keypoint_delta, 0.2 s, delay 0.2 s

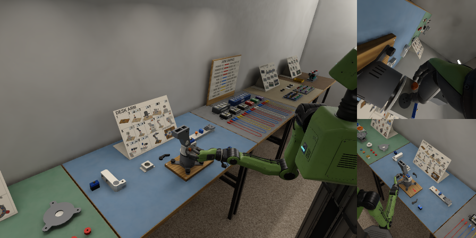R 107 682 956, -72 2 70, -70 -2 -72, 35, tips 15 19 124, 24 70 125, 6 69 125, -10 40 65. Base. Camera 826, 3 46 89, 100 -6 0

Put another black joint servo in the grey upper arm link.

R521501480486499486514500515t501511498i499495499m501497499r500500500 B500500500
